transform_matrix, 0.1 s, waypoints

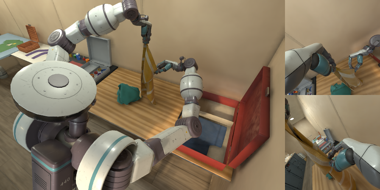R 834 -4 328, -62 65 -44, 73 69 -1, 0, tips 25 55 151, 40 67 154, 6 64 152. L 803 68 567, 0 0 -100, -100 1 0, 0, tips 23 -53 152, 30 -68 156, 5 -61 153. Base. Camera -73 -434 1006, 62 39 -67, 50 -87 -4
right matrix: -0.295 0.726 -0.621 0.834 0.329 0.688 0.647 -0.004 0.897 -0.014 -0.442 0.328; gripper: 0.000; thumb: 0.025 0.055 0.151; index: 0.040 0.067 0.154; middle: 0.006 0.064 0.152
left matrix: -0.009 -1.000 0.003 0.803 -1.000 0.009 -0.003 0.068 0.003 -0.003 -1.000 0.567; gripper: 0.000; thumb: 0.023 -0.053 0.152; index: 0.030 -0.068 0.156; middle: 0.005 -0.061 0.153
base: 0.000 0.000 0.000

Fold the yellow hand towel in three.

right matrix: -0.299 0.777 -0.554 0.824 0.429 0.628 0.650 -0.026 0.853 -0.043 -0.521 0.344; thumb: 0.026 0.084 0.137; index: 0.029 0.048 0.146; middle: 0.006 0.059 0.149
left matrix: 0.002 -1.000 -0.002 0.796 -1.000 -0.002 0.000 0.069 0.000 0.002 -1.000 0.569; thumb: 0.026 -0.086 0.136; index: 0.028 -0.040 0.143; middle: 0.007 -0.052 0.148
